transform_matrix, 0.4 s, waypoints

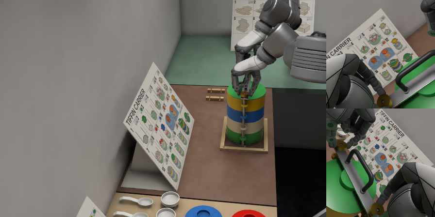R 556 -78 240, 0 0 -100, 87 49 0, 9, tips 15 32 134, 17 67 135, 7 47 75, -11 44 66. L 562 87 240, 0 1 -100, -100 5 0, 10, tips 15 -31 134, 19 -67 135, 7 -47 75, -11 -44 67. Base. Camera 539 1319 950, 21 -82 -53, -98 -20 -7
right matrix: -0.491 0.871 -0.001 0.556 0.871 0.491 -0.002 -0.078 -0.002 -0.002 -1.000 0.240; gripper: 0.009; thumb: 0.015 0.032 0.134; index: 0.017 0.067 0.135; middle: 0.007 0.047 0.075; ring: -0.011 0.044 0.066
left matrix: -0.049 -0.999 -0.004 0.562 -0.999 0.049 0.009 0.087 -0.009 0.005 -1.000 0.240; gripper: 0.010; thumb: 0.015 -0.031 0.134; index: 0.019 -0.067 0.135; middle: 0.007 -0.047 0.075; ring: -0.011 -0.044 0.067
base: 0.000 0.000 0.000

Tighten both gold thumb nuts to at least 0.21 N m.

right matrix: 0.033 0.999 0.007 0.557 0.999 -0.033 0.001 -0.077 0.001 0.007 -1.000 0.240; gripper: 0.000; thumb: 0.018 0.065 0.120; index: 0.023 0.037 0.121; middle: 0.007 0.047 0.071; ring: -0.011 0.045 0.061
left matrix: -0.610 -0.792 0.006 0.562 -0.792 0.610 0.000 0.088 -0.004 -0.004 -1.000 0.240; gripper: 0.000; thumb: 0.018 -0.061 0.121; index: 0.022 -0.036 0.121; middle: 0.007 -0.047 0.071; ring: -0.011 -0.045 0.063
